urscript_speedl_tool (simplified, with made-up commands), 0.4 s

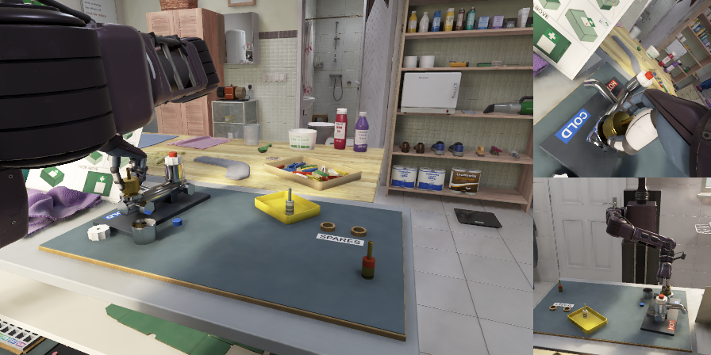R -326 244 743, 0 100 0, 43 0 90, 33, tips 12 17 104, 21 63 105, 6 63 105, -8 36 47, -18 35 43. Base. Camera 1155, 0 30 95, 100 1 0

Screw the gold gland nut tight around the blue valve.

speedl(in_tool([-0.001, 0.002, 0.000, -0.01, -0.02, 0.43]), a=5)
rq_move(197)
set_thumb([0.000, 0.000, 0.000])
set_index([0.000, 0.000, 0.000])
set_middle([0.000, 0.000, 0.000])
set_ring([0.000, 0.000, 0.000])
set_little([0.000, 0.000, 0.000])
set_base([0.000, 0.000, 0.000])
